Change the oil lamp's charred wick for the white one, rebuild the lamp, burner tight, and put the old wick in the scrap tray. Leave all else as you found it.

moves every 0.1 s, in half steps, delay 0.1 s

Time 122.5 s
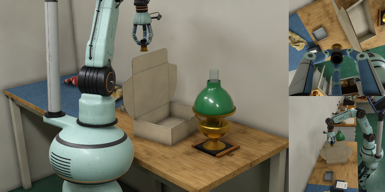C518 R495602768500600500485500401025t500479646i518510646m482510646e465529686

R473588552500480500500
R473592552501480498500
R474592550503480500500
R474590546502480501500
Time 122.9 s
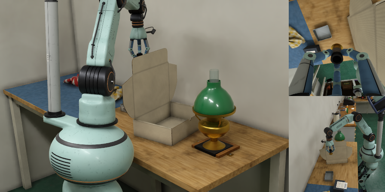C518 R488622780500600499500499400025t500479646i518510646m482511646e466536698

R476592544502480501500
R477592545502480501500
R478592544500482500500
R477594542501482498500
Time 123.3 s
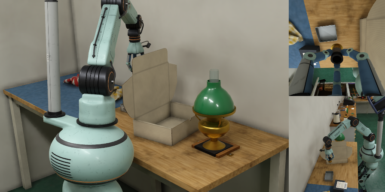C518 R483643790500600499516499401025t500479646i518510646m482511646e466545710

R476594544503480500500
R476592544502480501500
R478590541502480501500m509494496
R479584539503482500500
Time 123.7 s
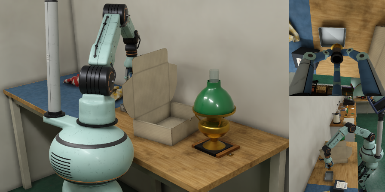C518 R478664800500600499530499405025t500479646i518510646m482511646e465559722

R483564530501486498500
R488544521500490500500
R495520511
R500506503
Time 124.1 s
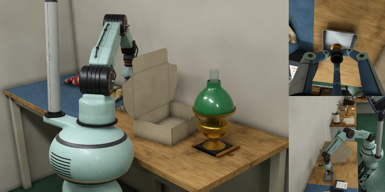C518 R475677806500600499539499408025t500479646i518510646m482510646e464572730

R501500498
hold
R500502500
R505514496
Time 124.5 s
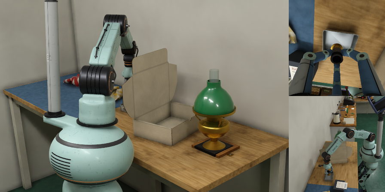C518 R475677806500600500539500408025t500479646i518510646m482510646e464572730

R510530493
R510546493
R508552496
R503546500
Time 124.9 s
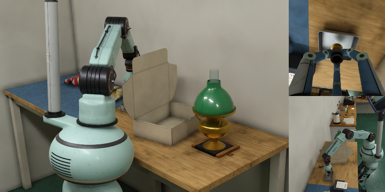C518 R477685804500600500539500408025t500479646i518510646m482510646e465575731

R500534500
R498524499
R500516500
R500508500
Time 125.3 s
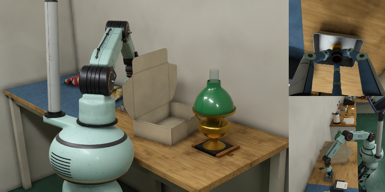C518 R477692804500600500539500408025t500479646i518510646m482510646e466580733

hold
hold
Rt500504499i495497498m504497498
Rt500499500i499500500m501500500
Rt500498500i502501500m498501500
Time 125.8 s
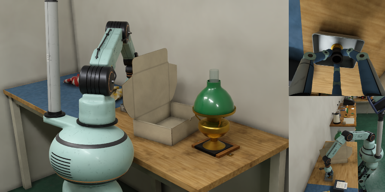C518 R477692804500600500539500408026t500479646i518510646m482510646e466580734

Rt500496500i504502500m497502500
Rt500495500i505503500m495503500
hold
Rt500497500i503502500
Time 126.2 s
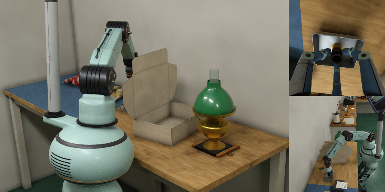C518 R477692804500600500539500408036t500474646i522513646m478513646e466580734

hold
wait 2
R500482500
R500462500
R500436500
